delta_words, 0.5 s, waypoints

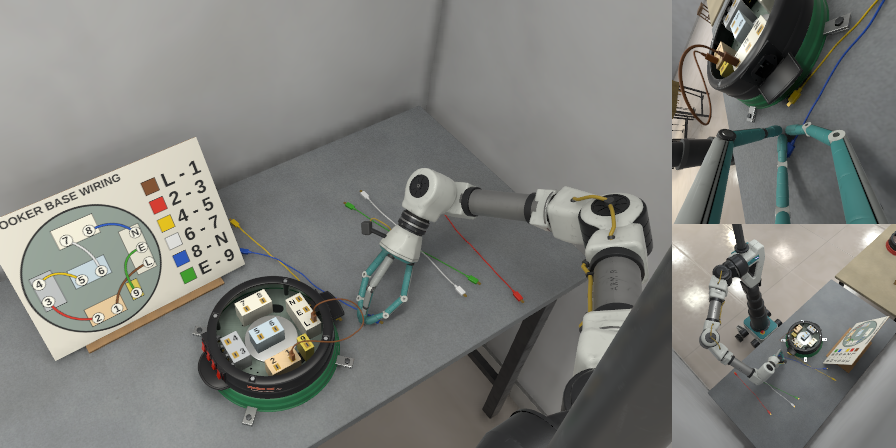R 75 1113 685, -42 71 -57, 42 71 57, 5, tips 0 -10 200, 9 4 200, -7 1 199. Base. Camera 1127, 1 77 64, 100 -1 0

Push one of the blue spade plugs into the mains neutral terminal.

R right 29 down 1 away 14 tipaway 0 open 5t500500500i500501500m497510502 B500500500
